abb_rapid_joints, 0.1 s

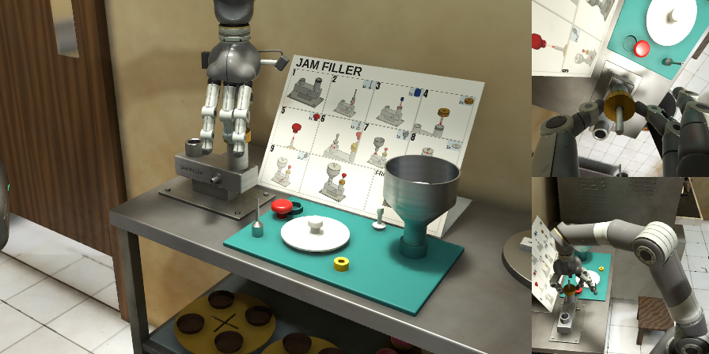R joints -24 23 -21 96 -13 75 103, 599 61 164, -1 -2 -100, -56 -83 3, 46, tips 0 -37 176, 30 95 177, 0 32 178, -30 95 176. Torso joints 660. Base. Camera 260 -991 562, 32 85 -41, 93 -36 -1
MoveAbsJ [-23.6,23.0,-21.2,96.1,-12.9,74.7,103.3], vmax, fine, tool0;
g_MoveTo 46.0;
Set_thumb [0.0,-37.2,175.7];
Set_index [30.3,94.8,176.5];
Set_middle [0.0,32.1,177.6];
Set_ring [-30.3,94.7,176.0];
Set_torso [659.8];
Set_base [0.0,0.0,0.0];

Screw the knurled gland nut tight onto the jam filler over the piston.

MoveAbsJ [-23.4,23.0,-21.6,96.1,-13.7,75.2,103.3], vmax, fine, tool0;
g_MoveTo 31.0;
Set_thumb [0.0,-6.9,166.1];
Set_index [30.3,95.2,176.4];
Set_middle [0.0,-1.9,164.6];
Set_ring [-30.3,95.4,175.8];
Set_base [0.2,0.0,0.0];
